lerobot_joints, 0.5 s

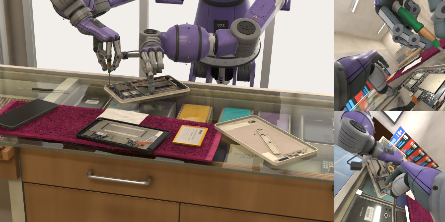R joints 98 45 -49 63 104 -86 -67, 600 -250 65, 10 11 -99, 17 98 13, 7, tips 16 35 125, 24 56 126, 6 58 125, -10 44 56. L joints 90 -12 -80 64 -27 -91 83, 650 -117 46, 71 28 -64, -64 -11 -76, 45, tips 15 -7 123, 15 -90 124, 6 -44 74, -10 -40 66. Torso joints 421. Camera 1964 187 538, -90 -18 -39, -20 98 2
{"right_j1.pos": 97.7, "right_j2.pos": 44.6, "right_j3.pos": -48.9, "right_j4.pos": 62.6, "right_j5.pos": 104.3, "right_j6.pos": -85.8, "right_j7.pos": -67.5, "right_grip.pos": 8, "right_thumb_x.pos": 15.8, "right_thumb_y.pos": 35.0, "right_thumb_z.pos": 124.5, "right_index_x.pos": 23.9, "right_index_y.pos": 56.4, "right_index_z.pos": 125.8, "right_middle_x.pos": 5.9, "right_middle_y.pos": 58.0, "right_middle_z.pos": 124.7, "right_ring_x.pos": -10.2, "right_ring_y.pos": 43.5, "right_ring_z.pos": 55.6, "left_j1.pos": 89.7, "left_j2.pos": -12.1, "left_j3.pos": -80.3, "left_j4.pos": 64.1, "left_j5.pos": -27.3, "left_j6.pos": -90.8, "left_j7.pos": 82.7, "left_grip.pos": 47, "left_thumb_x.pos": 14.9, "left_thumb_y.pos": -6.6, "left_thumb_z.pos": 122.8, "left_index_x.pos": 14.6, "left_index_y.pos": -89.6, "left_index_z.pos": 123.9, "left_middle_x.pos": 6.4, "left_middle_y.pos": -43.9, "left_middle_z.pos": 73.9, "left_ring_x.pos": -10.0, "left_ring_y.pos": -39.8, "left_ring_z.pos": 65.7, "t1.pos": 420.9}

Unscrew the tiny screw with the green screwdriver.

{"right_j1.pos": 95.3, "right_j2.pos": 47.5, "right_j3.pos": -48.4, "right_j4.pos": 69.3, "right_j5.pos": 102.3, "right_j6.pos": -80.0, "right_j7.pos": -58.7, "right_grip.pos": 13, "right_thumb_x.pos": 15.9, "right_thumb_y.pos": 33.1, "right_thumb_z.pos": 124.5, "right_index_x.pos": 23.9, "right_index_y.pos": 61.0, "right_index_z.pos": 125.8, "right_middle_x.pos": 5.9, "right_middle_y.pos": 60.4, "right_middle_z.pos": 125.6, "right_ring_x.pos": -10.2, "right_ring_y.pos": 42.0, "right_ring_z.pos": 60.1, "left_j1.pos": 89.6, "left_j2.pos": -12.2, "left_j3.pos": -80.4, "left_j4.pos": 63.8, "left_j5.pos": -27.4, "left_j6.pos": -90.7, "left_j7.pos": 83.0, "left_grip.pos": 50, "left_thumb_x.pos": 13.2, "left_thumb_y.pos": -4.1, "left_thumb_z.pos": 122.6, "left_index_x.pos": 14.6, "left_index_y.pos": -89.5, "left_index_z.pos": 123.9, "left_middle_x.pos": 6.5, "left_middle_y.pos": -43.9, "left_middle_z.pos": 73.7, "left_ring_x.pos": -10.0, "left_ring_y.pos": -40.0, "left_ring_z.pos": 65.3, "t1.pos": 420.8}
